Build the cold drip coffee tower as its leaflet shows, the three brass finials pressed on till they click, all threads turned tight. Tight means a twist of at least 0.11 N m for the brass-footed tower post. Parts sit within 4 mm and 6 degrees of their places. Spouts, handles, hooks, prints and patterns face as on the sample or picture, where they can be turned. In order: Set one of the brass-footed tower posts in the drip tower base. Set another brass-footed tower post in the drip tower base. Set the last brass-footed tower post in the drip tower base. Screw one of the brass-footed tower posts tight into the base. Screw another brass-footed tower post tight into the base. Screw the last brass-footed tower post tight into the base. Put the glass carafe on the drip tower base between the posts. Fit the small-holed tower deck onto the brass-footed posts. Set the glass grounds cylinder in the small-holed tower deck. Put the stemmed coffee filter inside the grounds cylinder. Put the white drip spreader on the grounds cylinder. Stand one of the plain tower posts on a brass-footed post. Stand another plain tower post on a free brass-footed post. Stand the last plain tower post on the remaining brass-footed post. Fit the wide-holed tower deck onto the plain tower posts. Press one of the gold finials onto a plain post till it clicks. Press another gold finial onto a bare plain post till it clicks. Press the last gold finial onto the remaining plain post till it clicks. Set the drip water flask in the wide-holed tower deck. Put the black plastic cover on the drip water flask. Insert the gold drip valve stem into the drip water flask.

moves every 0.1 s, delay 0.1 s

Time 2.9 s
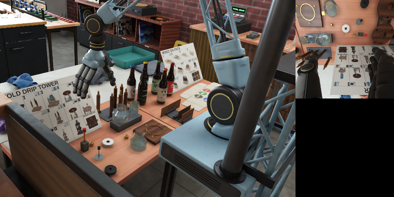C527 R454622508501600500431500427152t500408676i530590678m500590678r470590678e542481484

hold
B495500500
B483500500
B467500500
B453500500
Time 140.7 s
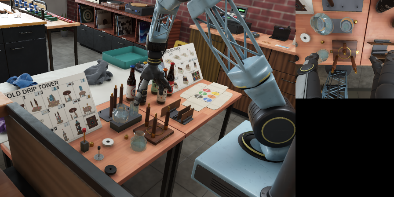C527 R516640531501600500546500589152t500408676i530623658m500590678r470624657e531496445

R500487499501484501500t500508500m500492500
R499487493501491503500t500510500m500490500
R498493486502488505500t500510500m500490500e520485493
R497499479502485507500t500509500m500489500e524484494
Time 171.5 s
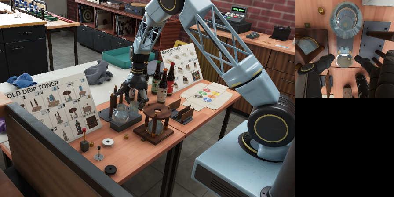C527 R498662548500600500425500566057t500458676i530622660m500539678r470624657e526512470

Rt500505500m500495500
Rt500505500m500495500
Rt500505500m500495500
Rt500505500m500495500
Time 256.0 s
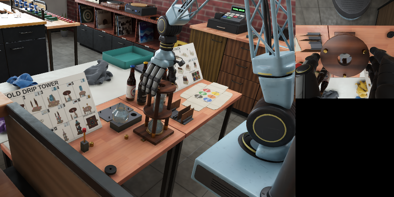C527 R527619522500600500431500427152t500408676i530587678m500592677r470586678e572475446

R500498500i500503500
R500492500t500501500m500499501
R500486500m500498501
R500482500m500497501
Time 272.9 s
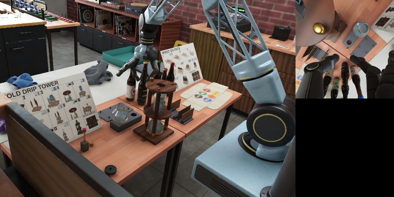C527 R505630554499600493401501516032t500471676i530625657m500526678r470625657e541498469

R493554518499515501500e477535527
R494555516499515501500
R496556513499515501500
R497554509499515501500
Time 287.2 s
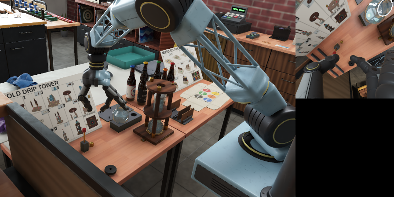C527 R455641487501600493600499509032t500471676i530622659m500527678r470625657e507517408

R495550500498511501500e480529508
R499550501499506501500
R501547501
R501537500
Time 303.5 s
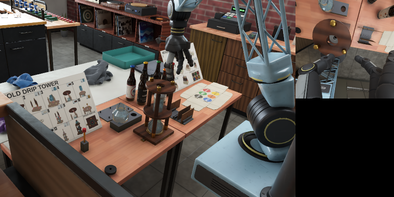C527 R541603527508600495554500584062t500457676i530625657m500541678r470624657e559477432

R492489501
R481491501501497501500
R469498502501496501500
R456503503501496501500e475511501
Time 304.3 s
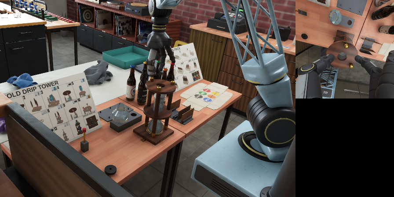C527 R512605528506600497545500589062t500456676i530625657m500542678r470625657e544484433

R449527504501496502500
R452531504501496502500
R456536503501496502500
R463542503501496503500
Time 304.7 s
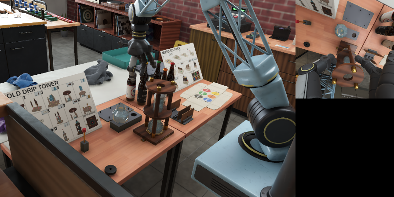C527 R492617529505600498540500592062t500456676i530625657m500542678r470625657e531494437

R470547503501495503500
R479549502501495503500e477524512
R486548501501496503500
R493540500501496502500
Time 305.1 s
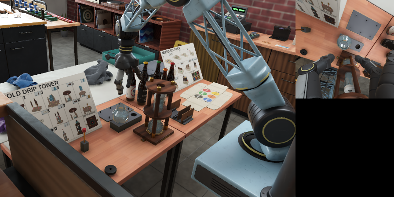C527 R482634529503600499534500594062t500456676i530625657m500542678r470625657e520505442

R499528501501496502500
R501514500
R501505500
hold
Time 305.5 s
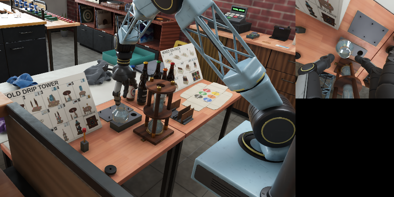C527 R481644529501600500530500596062t500456676i530625657m500542678r470625657e519507444

hold
R500506500
R500513500
R501520501
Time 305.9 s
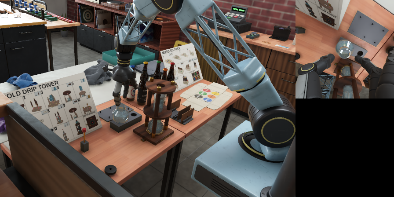C527 R481647529501600500530500595062t500456676i530625657m500542678r470625657e518508445

R501522501500500501500t500502500m500498500
R501520500t500505500m500495500
R500516500m500495500
R500510500t500505500m500495500
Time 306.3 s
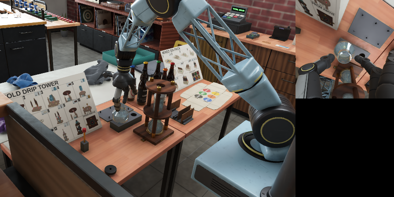C527 R481654530500600500530500595057t500459676i530625657m500539678r470625657e516512448

Rt500506500m500494500
Rt500506500m500494500
Rt500506500m500494500
Rt500506500m500494500
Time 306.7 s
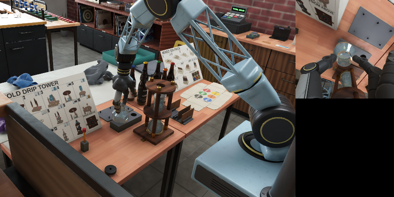C527 R481656530500600500530500595045t500465676i530625657m500532678r470625657e515512448

Rt500502499m500498499
Rt500508497i500498502m500488496r500497503
Rt500515495i500494505m500477492r500493506
Rt500520494i500491508m500470489
Ri500492507r500492506
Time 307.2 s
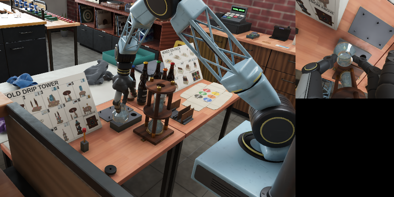C527 R481656530500600500530500595040t500467676i530621660m500530678r470620661e515512448

Ri500492506r500492506
R500498500t500519494i500492506r500492506
R500492500i500494504r500492505
R500484500r500492505
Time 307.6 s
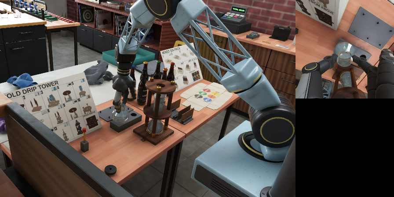C527 R481655530500600500530500595039t500468675i530608670m500530678r470610669e516512448

R501472500r500492505
R501466500r500492505e509486488
R500474500
hold
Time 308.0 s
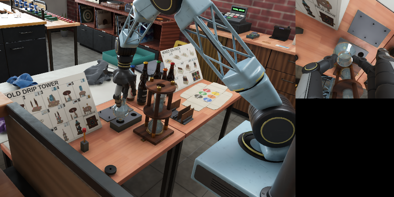C527 R481644530499600500530500595039t500468675i530604673m500530678r470601674e519507444

hold
hold
R501490500
R500479500
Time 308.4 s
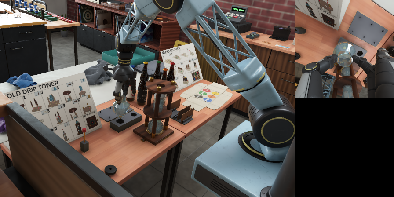C527 R481643530500600500530500595039t500468675i530604673m500530678r470599675e520506444

R501465499
R503456499
R504448499
R507445499
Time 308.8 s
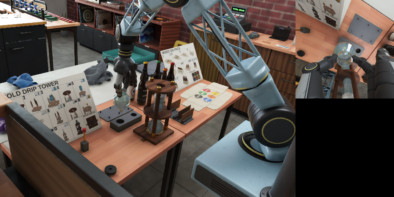C527 R482629529499600500530500595039t500468675i530604673m500530678r470599675e527498440

R510445498500500499500e521479486
R513446497e522480485
R518447496e526479487
R523449495e530478488
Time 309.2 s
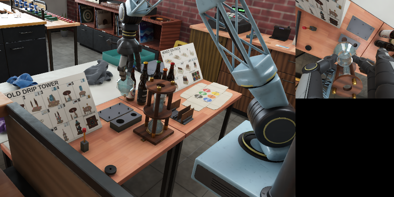C527 R487604528500600500530500595039t500468675i530604673m500530678r470599675e537489434

R529452495
R533456493
R538460492
R542463491
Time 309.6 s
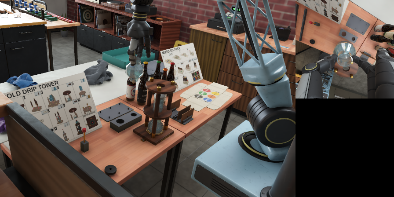C527 R501585526500600500530500595039t500468675i530604673m500530678r470599675e553479430

R545470491
R546479490
R544491491
R538501492
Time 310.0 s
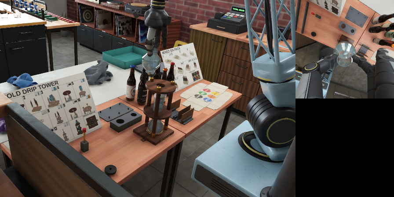C527 R517576523500600500530500595039t500468675i530604673m500530678r470599675e573471427

R527510495
R515514497
R506510498
R502504499500500499500
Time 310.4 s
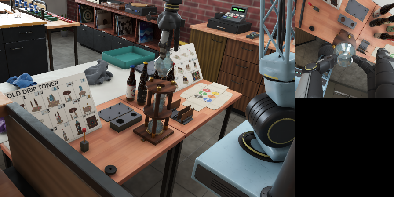C527 R527581522500600500530500595039t500468675i530604673m500530678r470599675e579470427

hold
hold
R499505500
R499511499
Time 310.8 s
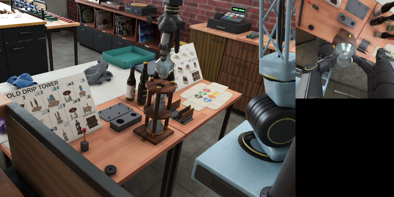C527 R527582522501600500530500595039t500468675i530604673m500530678r470599675e578470427

R498515499500500499500
R499514499e487503499
R500511500
R500507500
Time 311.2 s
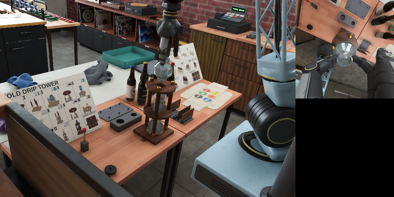C527 R527587521502600500530500595039t500468675i530604673m500530678r470599675e573471427

R500505500
R500505500
R500506500
R500506500
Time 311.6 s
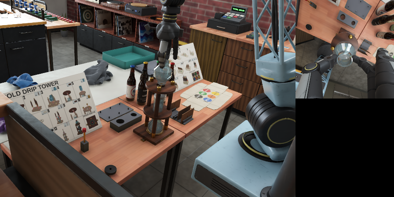C527 R527590521502600500530500595039t500468675i530604673m500530678r470599675e572472427

R500506500
R500505500
R500505500
R501505500
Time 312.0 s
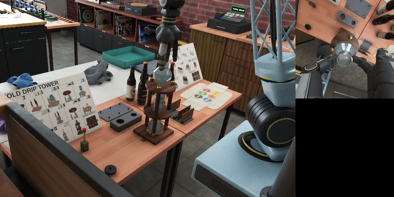C527 R526592521502600500530500595039t500468675i530604673m500530678r470599675e570472428

hold
R500501500
hold
hold
R501502500
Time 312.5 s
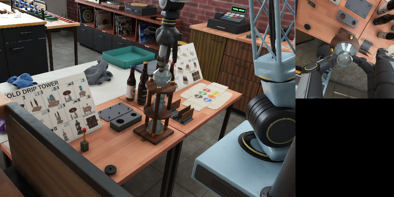C527 R527594521502600500530500595039t500468675i530604673m500530678r470599675e570473428

R501505501
R501506501
R501506501t500514496i500503498m500477493
R501504500t500505499i500501499m500492498
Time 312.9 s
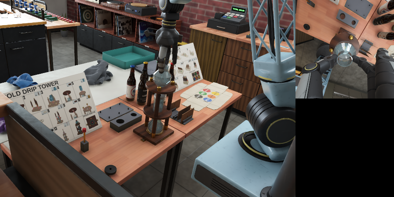C527 R527596522501600500530500595039t500468675i530604673m500530678r470599675e568473428

R500503500t500499500i500501500m500501500
R500502499
Rt500499500
Rt500499500i500501500m500501500
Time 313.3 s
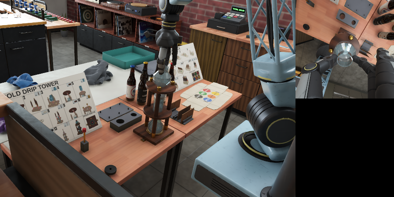C527 R527597522501600500530500595043t500466676i530603673m500532678r470599675e568473428

Rt500497500i500502499m500503500r500503498
Rt500492500i500508495m500507500r500510494
Ri500513491r500514491
Rt500495500i500509493m500504500r500515490
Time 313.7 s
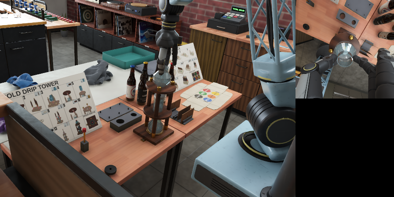C527 R527597522501600500530500595052t500462676i530608670m500537678r470605672e568473428

R500498500t500498500i500512490r500514490
R500490500i500510492r500511491
R500480499r500507494
R496470494i500509493r500504496
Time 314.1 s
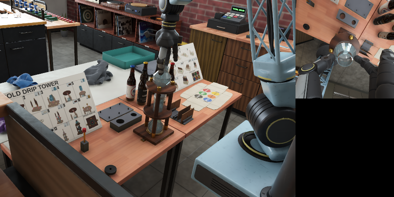C527 R527594521502600500530499595057t500459676i530618663m500539678r470621660e571472428

R491466487
R483471476i500503497
R477479466t500498500m500502500r500501499
R471491458t500497500m500503500
